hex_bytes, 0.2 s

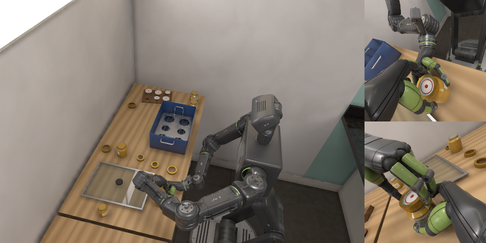R -5 1308 809, -61 43 -67, -74 0 68, 61, tips 15 8 124, 23 84 125, 6 84 125, -10 43 56, -22 41 51. L -9 1256 805, 0 100 -2, -70 -1 -71, 67, tips 15 -6 124, 24 -87 126, 6 -88 126, -10 -41 65, -22 -39 59. Base. Camera 1348, 6 68 73, 100 -9 0

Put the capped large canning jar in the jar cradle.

8008008008008008008538008008008008008008008008008008008008008008008077FB7FE8088022EC4E3800800800800800800800800800800800800800800800800800800
